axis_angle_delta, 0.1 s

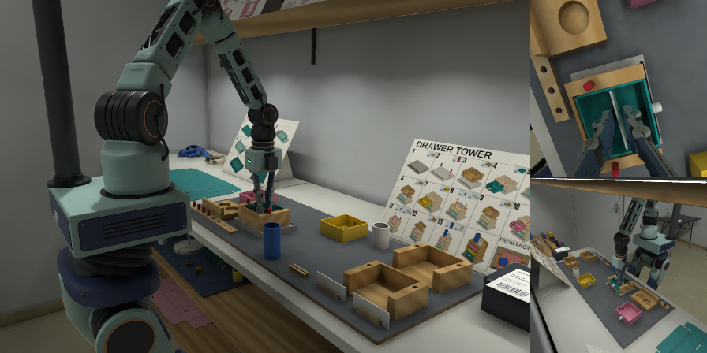R 443 158 67, 0 0 -100, 100 0 0, 17. Base. Camera -213 -849 466, 53 81 -24, 83 -55 -1

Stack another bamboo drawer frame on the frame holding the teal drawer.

position: 0.0 -0.1 1.6; rotation: 0.01 -0.01 -1.00 0.2
base: 0.0 0.0 0.0
